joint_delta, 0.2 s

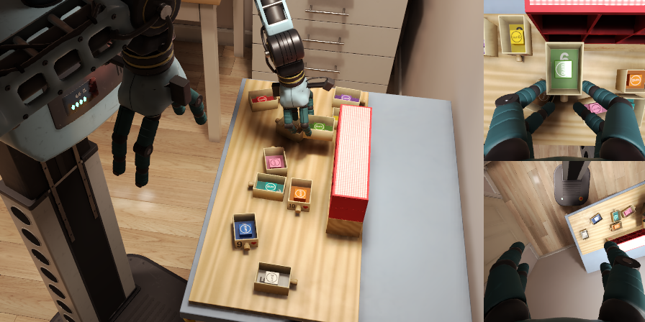R joints 132 37 -93 113 130 -98 -13, 336 -93 1312, 0 0 -100, 0 100 0, 112, tips 19 -66 131, 19 66 131, -19 66 131, -19 -66 131. L joints 65 99 -110 125 -132 46 -23, 305 423 903, 20 10 -97, 38 -93 -1, 45, tips 19 30 131, 19 -31 131, -19 -22 130, -19 22 130. Torso joints 830. Base. Camera 718 -492 1873, -36 56 -74, 85 53 -1

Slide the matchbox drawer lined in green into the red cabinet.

L504488508482519501486485t500494499i500510499m500500500r500500500 B500500500
